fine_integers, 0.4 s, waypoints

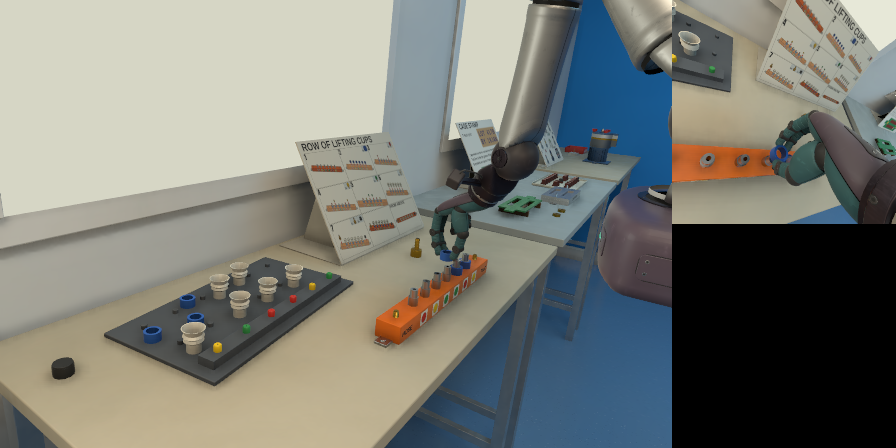R 424 -167 96, 0 0 -100, 88 -48 0, 19, tips 14 29 124, 23 63 126, 6 63 125, -10 42 56, -22 42 51. Base. Camera 129 728 418, 51 -81 -29, -84 -55 6
42447,-16684,9567,26983,16032,9,1917,1444,2875,12409,2343,6319,12563,594,6266,12538,-991,4231,5583,-2195,4201,5060,0,0,0

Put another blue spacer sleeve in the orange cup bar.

41928,-16798,8584,26987,16045,-27,450,1587,4227,12057,2217,5549,12349,640,5598,12300,-1039,4181,5643,-2161,4203,5047,0,-3,0
